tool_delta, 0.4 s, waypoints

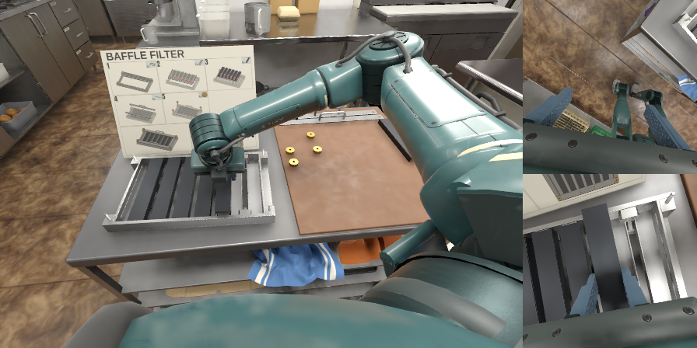R -95 437 414, -3 92 40, 100 0 7, 35. L -394 251 47, -1 100 0, 87 1 50, 110. Base. Head -30 46. Camera 490, 0 72 69, 100 0 0

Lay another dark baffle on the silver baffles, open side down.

R493500512500497500466 L500500500499500500500 B500501500 E502500
